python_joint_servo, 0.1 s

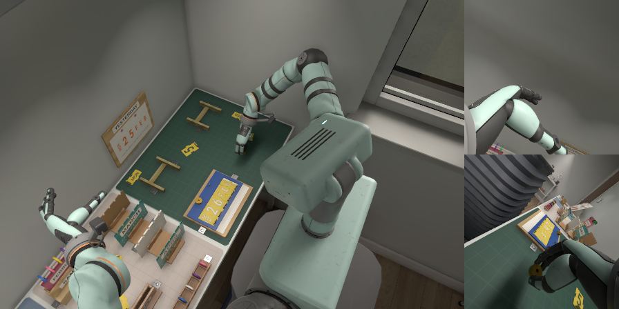R joints 79 80 -126 92 -24 45 46, 363 -376 63, 0 0 -100, 7 100 0, 18, tips 13 24 104, 20 55 105, 6 54 105. L joints 61 97 -22 128 -120 51 -67, 452 201 587, 44 -85 -28, -89 -45 -1, 81, tips 13 10 103, 18 -89 104, 3 -89 105. Torso joints 319. Base. Camera 38 335 1196, 26 -49 -83, -88 -47 0
right.servo_j([1.372, 1.395, -2.194, 1.598, -0.417, 0.778, 0.802])
right.gripper.move(0.018)
right.move_thumb(0.013, 0.024, 0.104)
right.move_index(0.020, 0.055, 0.105)
right.move_middle(0.006, 0.054, 0.105)
left.servo_j([1.066, 1.693, -0.377, 2.238, -2.097, 0.888, -1.174])
left.gripper.move(0.081)
left.move_thumb(0.013, 0.010, 0.103)
left.move_index(0.018, -0.089, 0.104)
left.move_middle(0.003, -0.089, 0.105)
torso.move(0.319)
base.move(0.000, 0.000, 0.000)

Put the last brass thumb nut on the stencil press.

right.servo_j([1.414, 1.341, -2.189, 1.687, -0.373, 0.614, 0.963])
right.gripper.move(0.003)
right.move_thumb(0.013, 0.034, 0.101)
right.move_index(0.020, 0.051, 0.104)
right.move_middle(0.005, 0.048, 0.103)
